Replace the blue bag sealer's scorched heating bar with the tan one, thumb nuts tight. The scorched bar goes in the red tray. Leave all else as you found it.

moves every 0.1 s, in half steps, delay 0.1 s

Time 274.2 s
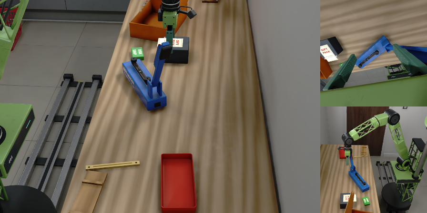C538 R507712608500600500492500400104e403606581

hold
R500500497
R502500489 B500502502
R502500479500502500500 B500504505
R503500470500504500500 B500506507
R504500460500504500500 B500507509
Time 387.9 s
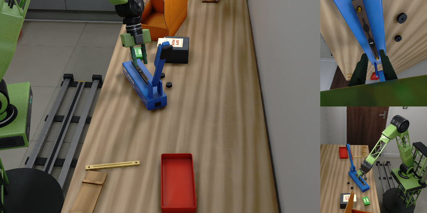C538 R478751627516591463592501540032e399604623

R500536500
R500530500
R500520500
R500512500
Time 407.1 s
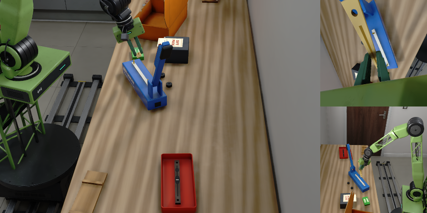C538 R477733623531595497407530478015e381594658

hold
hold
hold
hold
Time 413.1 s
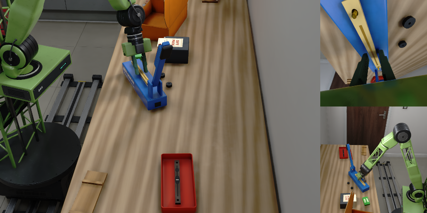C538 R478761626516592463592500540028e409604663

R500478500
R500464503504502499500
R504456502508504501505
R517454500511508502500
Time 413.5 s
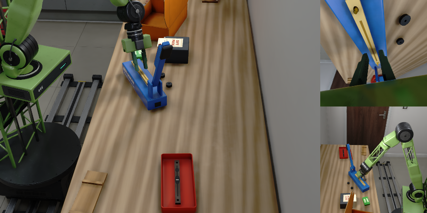C538 R478755626515592465592499539028e405602664

R536460499515510504500
R552466497518510504503
R581480496521510505500
R601504497522512507504
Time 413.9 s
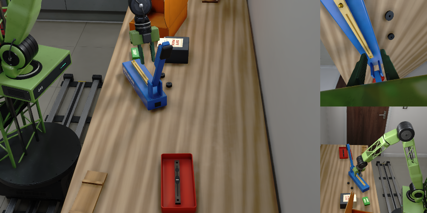C538 R487746626511596475595498532036e403601662

R599536498525516507500
R576560500525516507500
R538580502522514507500
R508584504517510507503
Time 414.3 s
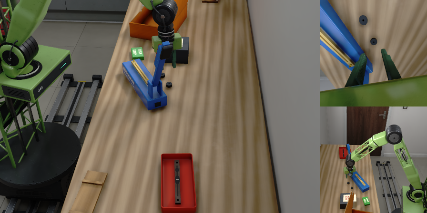C538 R506755626503600492598499521039e421611655

R498560504512508503500
R500536503
R498514501503502500500
hold
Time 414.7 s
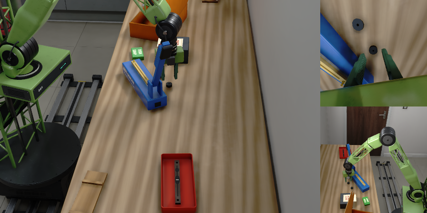C538 R506767626500600500599500516042e431618650

R499500498
hold
hold
R500514500500500500494
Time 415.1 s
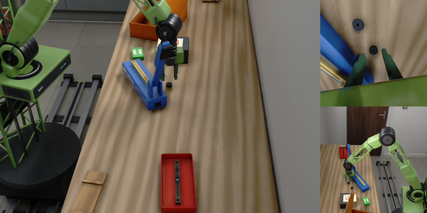C538 R506767626500600500599500516042e431619650

R499528498
R500540497
R499540498
R500530500
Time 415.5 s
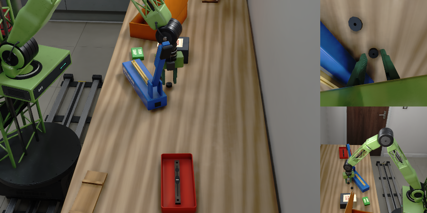C538 R506773626500600500599500516036e434621649

R500516500
R498504501499500498500
hold
hold
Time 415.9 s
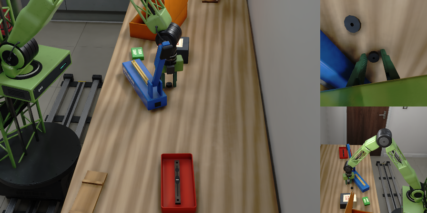C538 R506777626500600500599500516036e437623648

R502500499500500500480
hold
hold
hold
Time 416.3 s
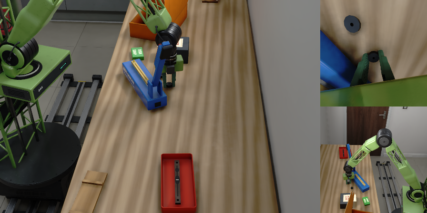C538 R506777626500600500599500516026e437623648

hold
hold
hold
hold
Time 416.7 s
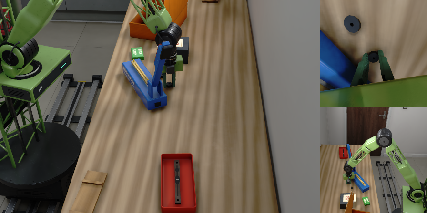C538 R506777626500600500599500516025e437623648

R500486500
R500466500
R498436501
R497410500
R492390496
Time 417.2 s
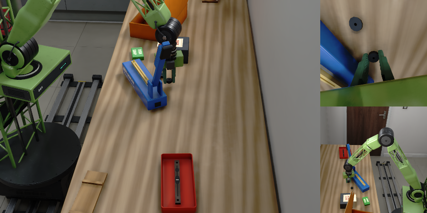C538 R506769626501600500599500516025e432620649

R481388487
R447424464
R417468442
R411508438
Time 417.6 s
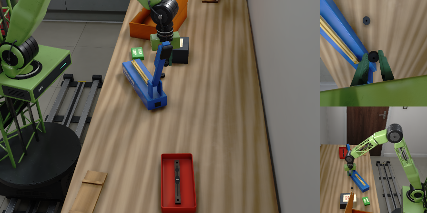C538 R500748622501600500599499516025e417609651

R424530449
R456540470
R485536489
R500522500
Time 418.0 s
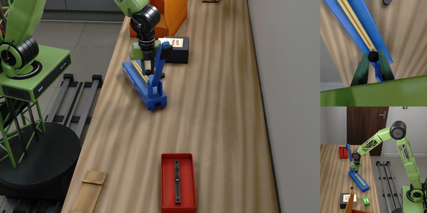C538 R485752611501600500599499516025e410607646

hold
hold
R499504498
R499508498
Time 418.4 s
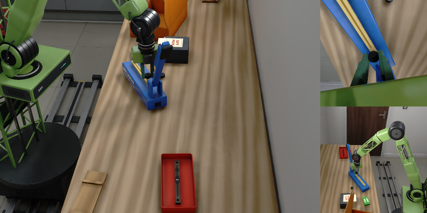C538 R485755612500600500599500516025e412608645

R500510497
R500510500
R500512500
R500510500
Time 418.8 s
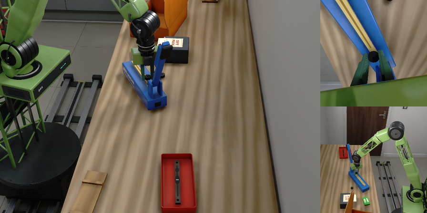C538 R484757611500600500599500516025e413609644

R500506500
R500502500
hold
hold
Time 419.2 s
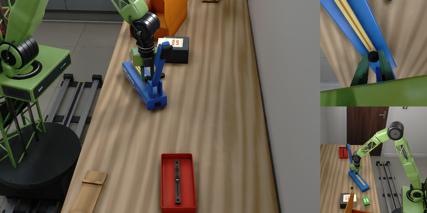C538 R484758611501600500599500516025e413609644

R500502500500534500500
R500502500500570500500
R500502500500582500500
R500502500500582500500
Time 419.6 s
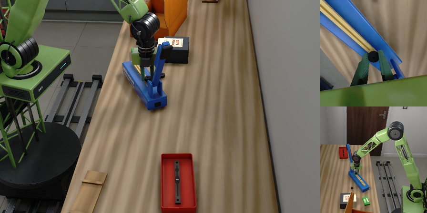C538 R484758611500600500599499483025e413609644

R500502500500582500500
R500502500500582500500
R500502500500582500500
R500502500500580500500
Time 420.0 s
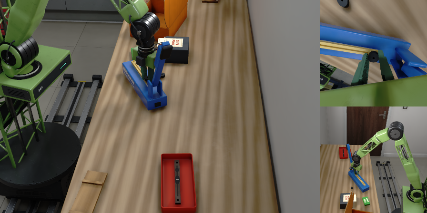C538 R484758611500600499570499429025e413609644

R500502500502580499500
R500502500502582499500
R500502500500582500500
R500502500502582499500
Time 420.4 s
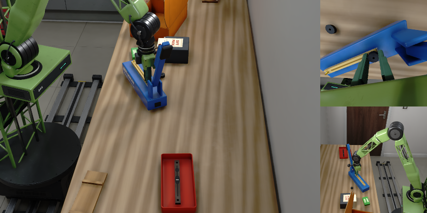C538 R484758611500600499516499401025e414609644

R500502500502582499500
R500502500500582500500
R500502500502580499500
R500502500502580499500
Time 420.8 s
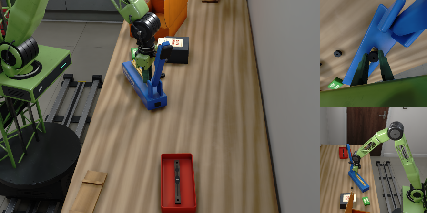C538 R484758611500600500456500410025e414609644

R500502500502582499500
R500502500502582499500
R500502500502582499500
R500502500502582499500
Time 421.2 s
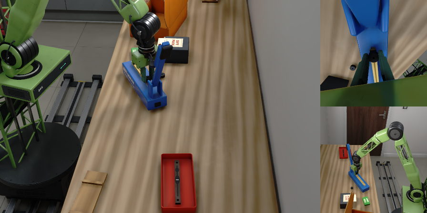C538 R484758611500600500412500453025e414610644

R500502500502580499500
R500502500499580498500
R500502500499582498500
R500502500500582497500
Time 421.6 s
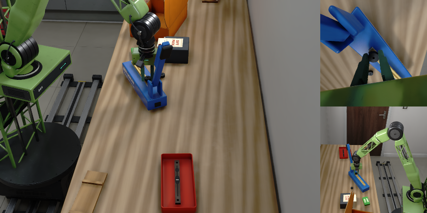C538 R484758611500600500401500512025e414610644

R502502499499580498500
R500502500499580498500
R500502500499582498500
R500502500499582498500
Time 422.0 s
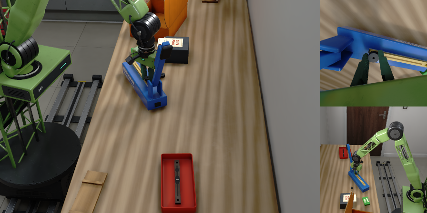C538 R484758611500600500426500568025e414610644

R500502500499582498500
R500502500499582498500
R500502500499580498500
R500502500499580498500
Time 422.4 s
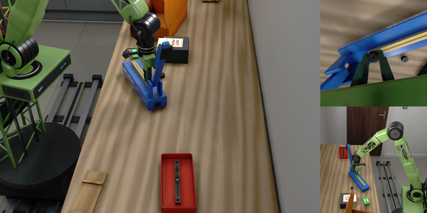C538 R484758611500600500480500598025e414610644

R500502500499576498500
R500502500499548498500
hold
hold
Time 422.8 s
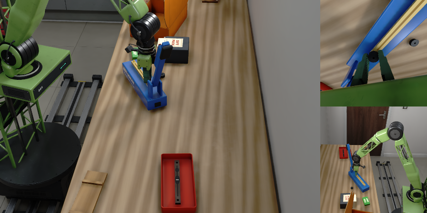C538 R484758611500600500524500597025e414609644

hold
R500502500500500500510
hold
hold
hold
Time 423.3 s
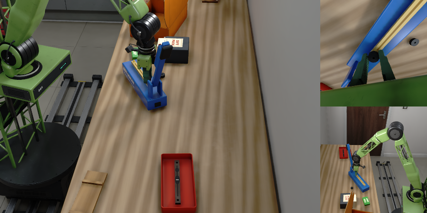C538 R484759611500600501524499597032e414610644

R500500500499480498500
R500500500499448498500
R500500500500426500500
R500500500498420501500
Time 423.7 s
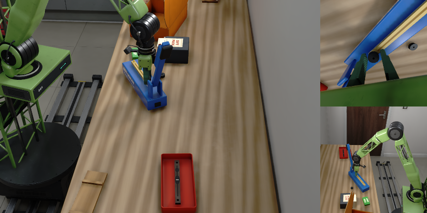C538 R484759611501600500506500600035e414609644

R500500500498418501500
R500498500500418500500
R502500499500420500500
R500500500500420500500
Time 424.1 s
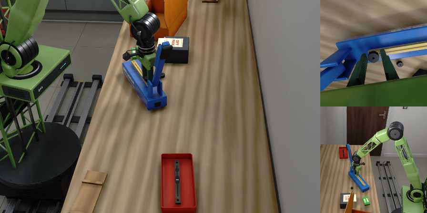C538 R484759611500600500447500585035e414609644

R500500500500418500500
R499500498500418500500
R500500500500420500500
R500500500500420500500
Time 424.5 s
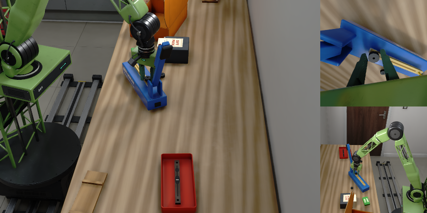C538 R484758611501600500407501538035e414609644

R500500500500418500500
R500500500500418500500
R500500500500420500500
R498500501500420500500
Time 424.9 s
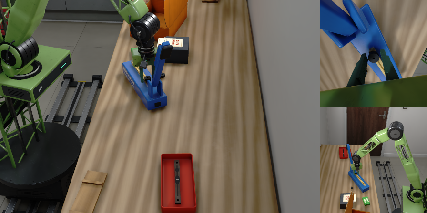C538 R484758611501600500403501477035e414609644

R500500500498418501500
R500500500498418501500
R500500500500420500500
R500500500500420500500
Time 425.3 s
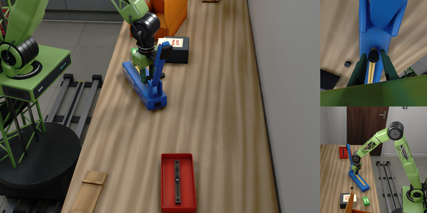C538 R484758611500600500434500425035e414609644

R500500500500420500500
R500500500500418500500
R500500500500418500500
R500500500500420500500
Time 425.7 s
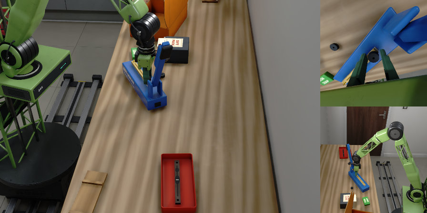C538 R484758611500600500490500401035e414609644

R500500500500420500500
R500500500500418500500
R500500500500418500500
R500500500500420500500
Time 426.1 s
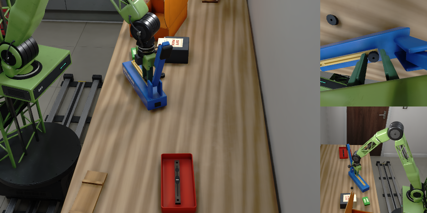C538 R484758611500600500549500413035e414609644

R500500500500420500500
R500500500498418501500
R500500500498418501500
R500498500500420500500
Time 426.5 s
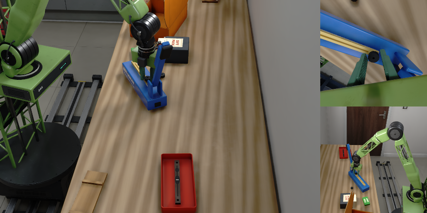C538 R484758611500600500591500458035e414610644

R500500500500420500500
R500500500500438500500
R500500500500470500500
hold
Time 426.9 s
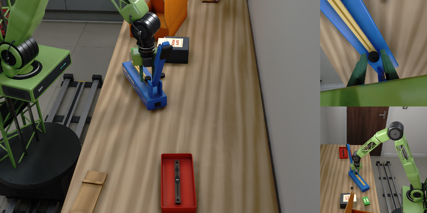C538 R484758611500600500599500512035e414609644

hold
R500500500500500500481
hold
hold
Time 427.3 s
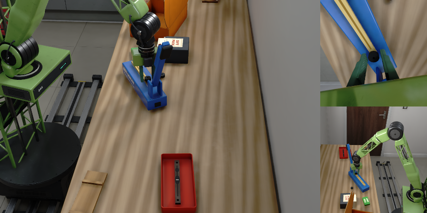C538 R484758611500600500599500516034e414609644

hold
hold
hold
hold
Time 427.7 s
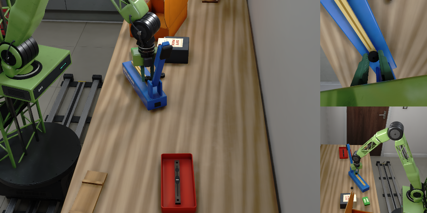C538 R484758611500600500599500516024e414609644

hold
R500500500500520500500
R500500500500552500500
R500500500500574500500
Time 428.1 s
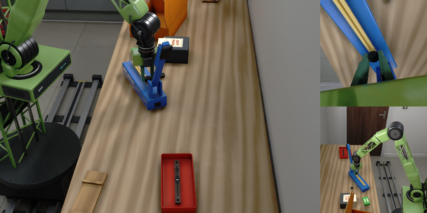C538 R484758611500600500599500510024e414609644

R500500500500580500500
R500500500500580500500
R500500500500582500500
R500500500500582500500
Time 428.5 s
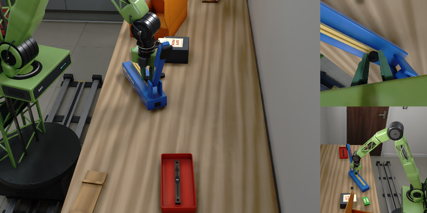C538 R484758611500600500589500454024e414610644

R500500500499580498500
R500500500499580498500
R500500500500582500500
R500500500500582500500
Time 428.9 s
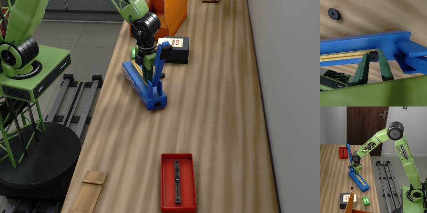C538 R484758611500600500552500415024e414609644

R500500500499582498500
R500500500500580500500
R500500500500580500500
R500500500499582498500
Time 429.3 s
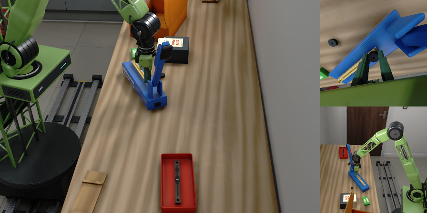C538 R484758611500600500492500400024e414610644

R500500500500582500500
R500500500500580500500
R500500500500580500500
R500500500500582500500
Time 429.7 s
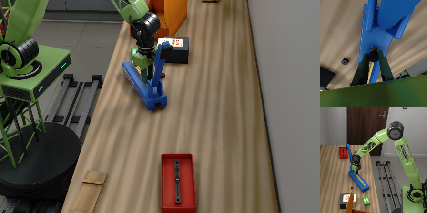C538 R484758611500600500431500428024e414609644

R500500500500582500500
R500500500500582500500
R500500500500580500500
R500500500500580500500
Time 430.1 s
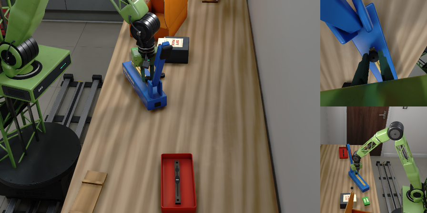C538 R484758611500600500402500482024e413609644

R500500500500582500500
R500500500500582500500
R500500500500582500500
R500500500500580500500
